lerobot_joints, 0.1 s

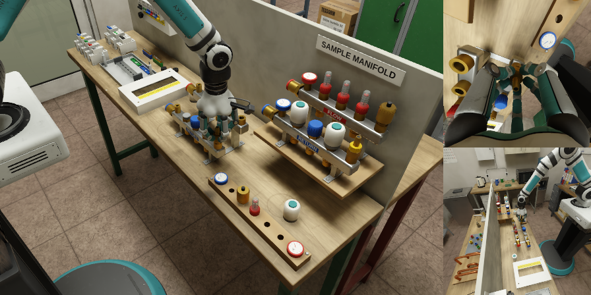R joints 16 36 109 0 34 -164, 545 -135 128, 0 0 -100, -85 52 0, 24, tips 0 -19 147, 20 -6 147, 11 16 147, -12 17 147, -21 -6 147. Torso joints 842. Base. Camera 93 -744 768, 45 59 -68, 78 -62 -2
{"j1.pos": 15.6, "j2.pos": 36.2, "j3.pos": 109.3, "j4.pos": 0.1, "j5.pos": 34.4, "j6.pos": -164.3, "grip.pos": 15, "thumb_x.pos": 0.0, "thumb_y.pos": -19.2, "thumb_z.pos": 147.1, "index_x.pos": 19.8, "index_y.pos": -6.3, "index_z.pos": 147.0, "middle_x.pos": 11.3, "middle_y.pos": 15.9, "middle_z.pos": 146.9, "ring_x.pos": -11.9, "ring_y.pos": 16.8, "ring_z.pos": 147.1, "little_x.pos": -20.6, "little_y.pos": -6.2, "little_z.pos": 147.2, "t1.pos": 841.5, "forward.pos": 0.0, "left.pos": 0.0, "turn_left.pos": 0.0}

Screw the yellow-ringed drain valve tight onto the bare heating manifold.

{"j1.pos": 15.6, "j2.pos": 36.2, "j3.pos": 109.3, "j4.pos": 0.0, "j5.pos": 34.2, "j6.pos": -139.7, "grip.pos": 4, "thumb_x.pos": 0.0, "thumb_y.pos": -15.3, "thumb_z.pos": 144.6, "index_x.pos": 13.2, "index_y.pos": -4.3, "index_z.pos": 143.6, "middle_x.pos": 8.3, "middle_y.pos": 11.0, "middle_z.pos": 143.4, "ring_x.pos": -7.9, "ring_y.pos": 11.2, "ring_z.pos": 143.6, "little_x.pos": -13.6, "little_y.pos": -4.6, "little_z.pos": 143.8, "t1.pos": 841.5, "forward.pos": -0.1, "left.pos": 0.0, "turn_left.pos": 0.0}
